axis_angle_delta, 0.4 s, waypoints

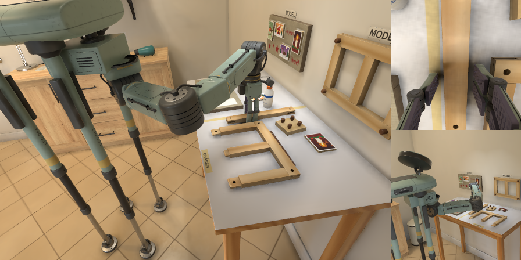R 681 51 22, 0 0 -100, 25 -97 0, 50. Base. Camera 598 -685 478, -16 80 -58, 99 12 -10

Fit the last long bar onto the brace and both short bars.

gripper: 1.0
